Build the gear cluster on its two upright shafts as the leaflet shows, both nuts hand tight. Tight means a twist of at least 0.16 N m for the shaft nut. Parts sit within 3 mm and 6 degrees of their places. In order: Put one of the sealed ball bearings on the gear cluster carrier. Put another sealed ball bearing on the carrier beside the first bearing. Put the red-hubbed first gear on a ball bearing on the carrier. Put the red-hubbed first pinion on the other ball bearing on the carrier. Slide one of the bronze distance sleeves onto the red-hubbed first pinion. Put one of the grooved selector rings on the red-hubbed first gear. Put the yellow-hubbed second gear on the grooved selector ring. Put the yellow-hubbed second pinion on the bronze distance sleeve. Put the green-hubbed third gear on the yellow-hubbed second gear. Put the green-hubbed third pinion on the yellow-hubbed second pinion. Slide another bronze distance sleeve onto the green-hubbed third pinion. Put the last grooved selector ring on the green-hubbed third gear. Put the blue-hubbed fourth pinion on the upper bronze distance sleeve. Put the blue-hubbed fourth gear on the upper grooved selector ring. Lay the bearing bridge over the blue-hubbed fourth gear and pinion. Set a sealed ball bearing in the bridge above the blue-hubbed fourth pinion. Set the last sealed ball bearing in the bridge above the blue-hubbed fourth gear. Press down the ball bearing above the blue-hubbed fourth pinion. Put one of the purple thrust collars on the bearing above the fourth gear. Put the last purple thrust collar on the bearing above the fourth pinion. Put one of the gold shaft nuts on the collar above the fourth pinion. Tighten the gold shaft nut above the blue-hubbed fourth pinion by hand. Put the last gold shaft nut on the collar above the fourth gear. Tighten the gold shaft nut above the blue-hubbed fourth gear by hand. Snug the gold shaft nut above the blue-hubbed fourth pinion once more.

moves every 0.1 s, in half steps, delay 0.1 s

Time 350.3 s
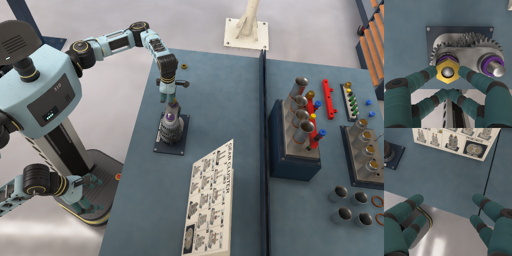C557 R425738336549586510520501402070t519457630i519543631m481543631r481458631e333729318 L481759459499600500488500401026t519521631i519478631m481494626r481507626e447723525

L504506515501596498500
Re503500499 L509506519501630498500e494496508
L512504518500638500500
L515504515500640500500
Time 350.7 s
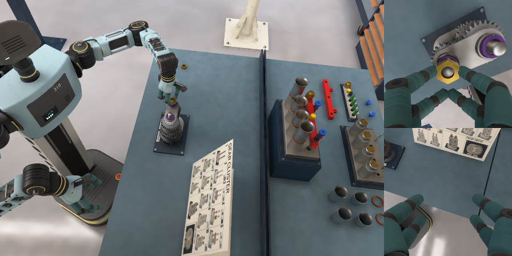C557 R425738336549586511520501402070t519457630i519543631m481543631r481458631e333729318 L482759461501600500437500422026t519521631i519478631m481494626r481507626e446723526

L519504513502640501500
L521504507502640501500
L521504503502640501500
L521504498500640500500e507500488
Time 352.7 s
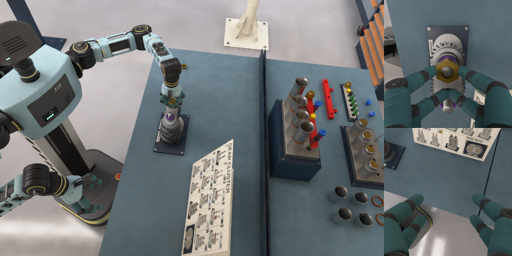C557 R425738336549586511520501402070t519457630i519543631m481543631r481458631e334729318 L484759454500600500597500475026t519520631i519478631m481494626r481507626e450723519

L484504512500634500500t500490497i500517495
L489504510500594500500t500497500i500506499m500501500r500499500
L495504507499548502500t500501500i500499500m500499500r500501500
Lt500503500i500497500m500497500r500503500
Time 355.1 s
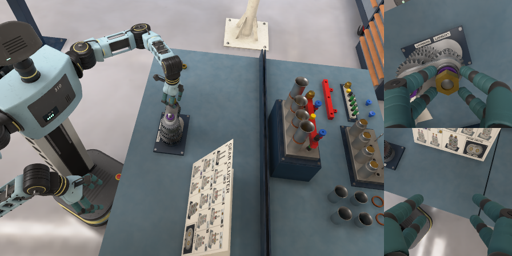C557 R425738336549586510520501402070t519457630i519543631m481543631r481458631e334729318 L486761458500600500536500593031t519524631i519477631m481477631r481523631e448724523

L497498501500366500500i500497501m500498501r500503501
L497498501500366500500r500505501
L497500501500366500500e503498499
L497500501500366500500i500499500
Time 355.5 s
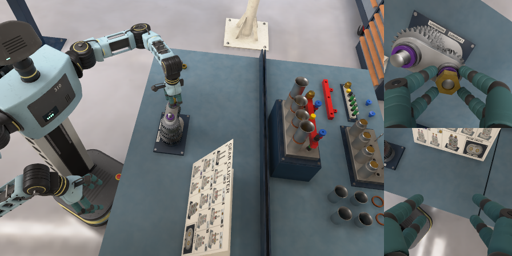C557 R425738336549586510520501402070t519457630i519543631m481543631r481458631e333729318 L485761458500600500456500590030t519523631i519477631m481478631r481523631e448723523

L499498502500366500500m500499500
L499498502501366498500
L498498499501366498500
Re503500499 L498500499498366499500e500496500
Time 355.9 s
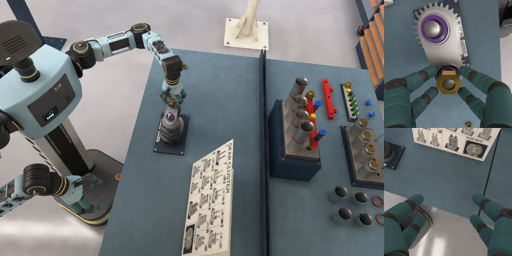C557 R425738336549586510520501402070t519457630i519543631m481543631r481458631e333729318 L486761458500600501404500529031t519523631i519477631m481477631r481524631e448723523

L497500501498366499500
L497498501500366500500
L497498501500366500500
L497498501500366500500
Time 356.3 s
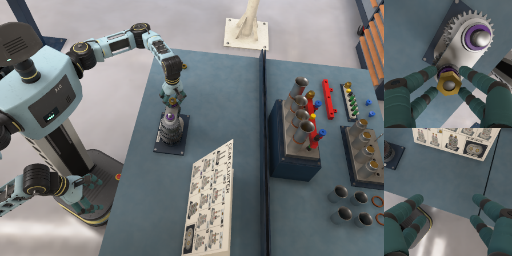C557 R425738336549586510520501402070t519457630i519543631m481543631r481458631e333729318 L486761458500600500414500449031t519523631i519477631m481477631r481524631e448723523

L497500501500374500500t500495500i500505500m500505500r500495500
L497500501500414500500
Lt500495500i500505500m500505500
Lt500495500i500505500m500505500r500495500
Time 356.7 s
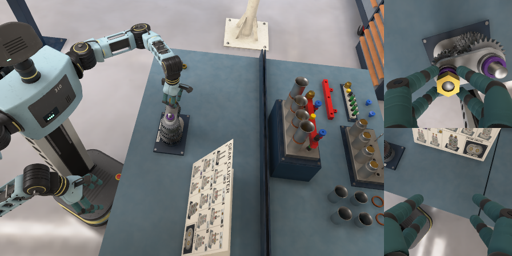C557 R425738336549586510520501402070t519457630i519543631m481543631r481458631e333729318 L486761458500600500464500407023t519519631i519480631m481480631r481520631e448723523

Lt500495500i500505500m500505500r500495500
Lt500495500i500505500m500505500r500495500
Lt500495500i500505500m500506500r500495500
Lt500495500i500505500m500500499r500495500
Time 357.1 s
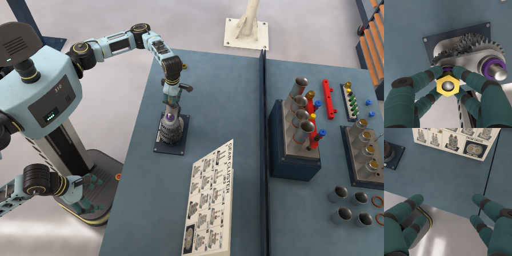C557 R425738336549586510520501402070t519457630i519543631m481543631r481458631e333729318 L485761458500600500466500406011t519513631i519486631m481485632r481516631e448724523

Lt499500500i500505500r500494500
Lt500501500i500505500r500494500
Li500506500r500493499
L500500500i500507499r500492499
Li500507499m500500501r500491499
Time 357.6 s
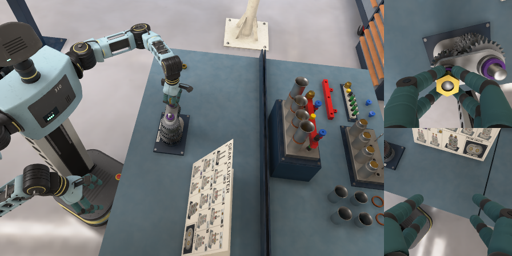C557 R425738336549586511520501402070t519457630i519543631m481543631r481458631e333729318 L485761458500600500466500406007t519513631i519489632m481484631r481514633e448724523

Lt500498499i500505498m500501500r500494498
Lt500493497i500512494m500508497r500487494
Lt500489495i500519490m500516493r500480489
Lt500488495i500523488m500519492r500476488
L499500502501528498500t500491496r500477488e500494500
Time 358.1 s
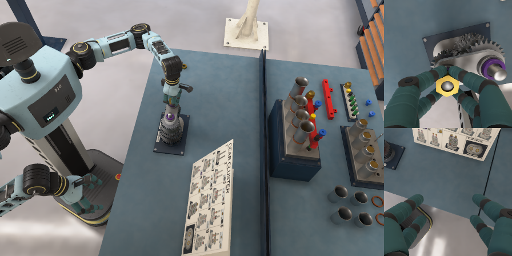C557 R425738336549586511520501402070t519457630i519543631m481543631r481458631e333729318 L485761458499600500466500406000t519508629i519491632m481486630r481512632e448724522

Re502506501 L498498504501574498500i500520490
L498496504499616497500
L499496502498636499500i500520489m500515493
L499496502500644500500
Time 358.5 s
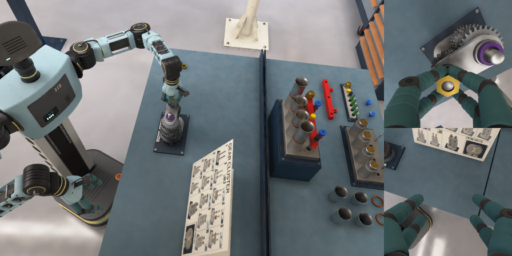C557 R425738336549586511520501402070t519457630i519543631m481543631r481458631e334729318 L485761458500600500427500432000t520507629i519492631m481488630r481512632e448723523

L499496502500644500500
L501496503500644500500e503496499
L501496503500644500500
L501496503498644499500
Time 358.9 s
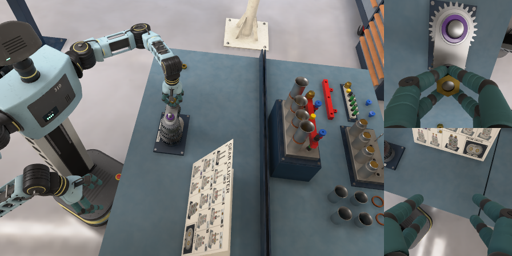C557 R425738336549586511520501402070t519457630i519543631m481543631r481458631e334729318 L485761458500600500401500513000t520507629i519492631m481488630r481512632e448723523

L501496503498644499500
L501496503498644499500
L501496503500644500500e503498499
L501496503501646498500
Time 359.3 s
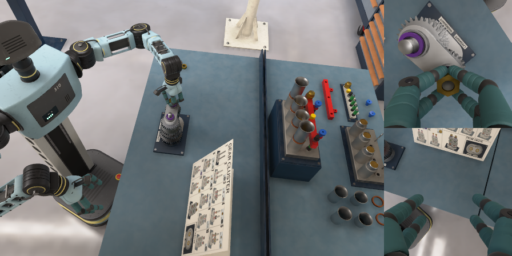C557 R425738336549586510520501402070t519457630i519543631m481543631r481458631e333729318 L485761458500600500447500585000t520507629i519492631m481488630r481511632e448724523

L501496503500646500500
L502496501500644500500
L502496501500644500500
L502496501498644499500e503498499
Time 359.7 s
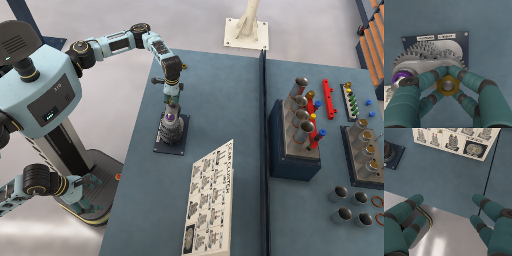C557 R425738336549586510520501402070t519457630i519543631m481543631r481458631e334729318 L485761458499600500532500595000t520507629i519492631m481488630r481511632e448724523

L502496501498644499500
L502496501498644499500
L502496501501644498500
L500496500501644498500e503498499
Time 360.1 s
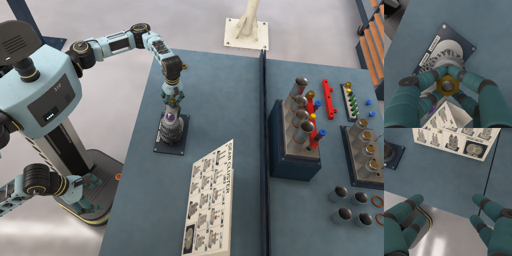C557 R425738336549586510520501402070t519457630i519543631m481543631r481458631e334729318 L485761458499600500593501536000t520507629i519492631m481488630r481511632e448724523

L500496500501646498500
L500496500500646500500
L500496500500644500500t498493497i501521489m501514494r501478489
L500496500498618499500t499497498i501511495m501507497r501489495
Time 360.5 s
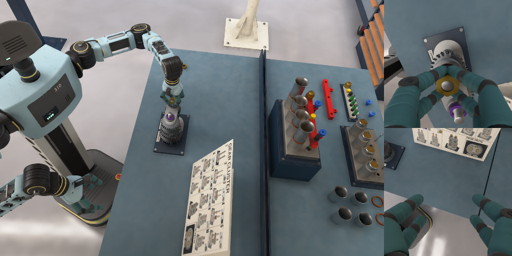C557 R425738336549586510520501402070t519457630i519543631m481543631r481458631e334729318 L485761458499600501587501450000t520507629i519492631m481488630r481511632e448724523

L500496500498572499500t501500500i500499500m500501500r500500499
Lt500502500i500498500m500498500r500502500
Lt500504500i500496500m500496500r500504500
Lt499512501i500487499m500489500r500511499
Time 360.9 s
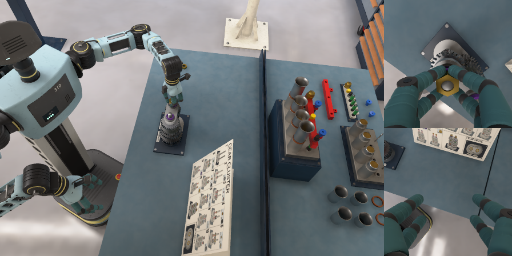C557 R425738336549586510520501402070t519457630i519543631m481543631r481458631e334729318 L486761458500600500559500419004t520508629i519489632m481486630r481513632e448724522

Lt499516501i500485498m500485500r500513498
Lt499511501i500487498m500485500r500510499
Lt499505501i500495500m500494501r500503500
L496500500500474500500i500500501m500503501e502494501
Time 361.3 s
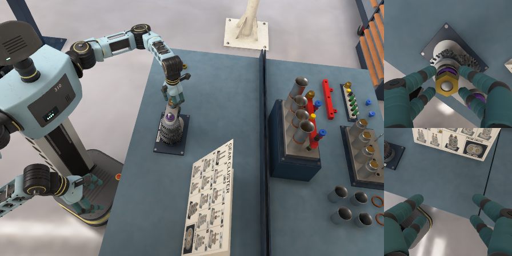C557 R425738336549586510520501402070t519457630i519543631m481543631r481458631e334729318 L486761458500600500559500419032t519523630i519475630m481471630r481525631e448724522

L496498500500426500500m500506500
L497498501500386500500i500502500m500505500r500499500
L499498502500364500500
L499498502500358500500
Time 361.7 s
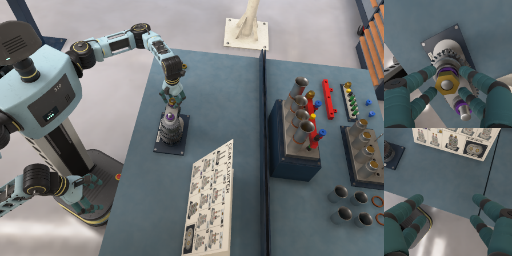C557 R425738336549586510520501402070t519457630i519543631m481543631r481458631e334729318 L486761458500600500589500454032t519523631i519476631m481476631r481524631e448723523

L497500501500358500500e503498499
L497500501500358500500
L497500501500358500500
L497498501500358500500
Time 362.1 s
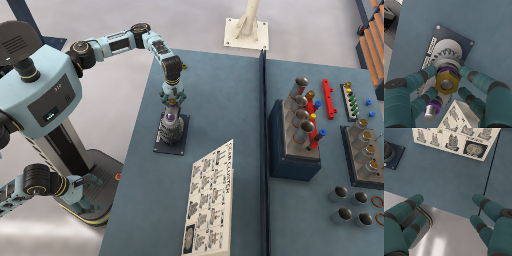C557 R425738336549586510520501402070t519457630i519543631m481543631r481458631e334729318 L486761458500600500592500539031t519523631i519476631m481476631r481524631e448723523

L497498501500358500500e503498497
L497498501499356502500
L497498501499356502500
L499498502500356500500
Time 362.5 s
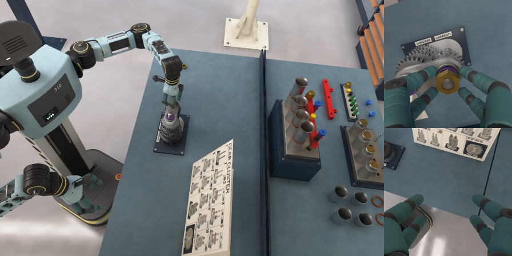C557 R425738336549586510520501402070t519457630i519543631m481543631r481458631e334729318 L486761458500600500529500596031t519523631i519476631m481476631r481524631e448723523

L499500502500358500500e503496499
L497500501500358500500
L497498501500358500500
L497498501500358500500
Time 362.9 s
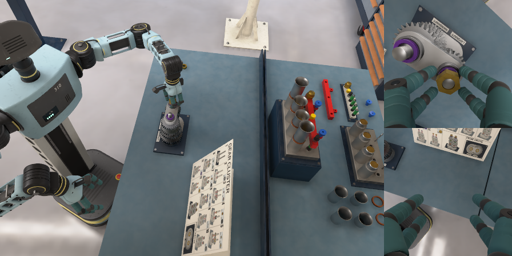C557 R425738336549586510520501402070t519457630i519543631m481543631r481458631e333729318 L486761458500600500445500583031t519523631i519476631m481476631r481524631e448723523

L497498501498358499500
Re503500499 L497500501498358499500e500496500
L497500501500356500500
L497498501500356500500
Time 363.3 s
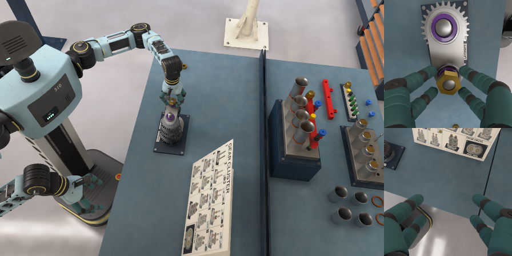C557 R425738336549586510520501402070t519457630i519543631m481543631r481458631e333729318 L486761458500600500401500511031t519523631i519476631m481476631r481524631e448723523

L497498501500358500500
L497500501500358500500
L497500501500358500500
L497498501500384500500t500495500i500505500m500505500r500495500e499492497
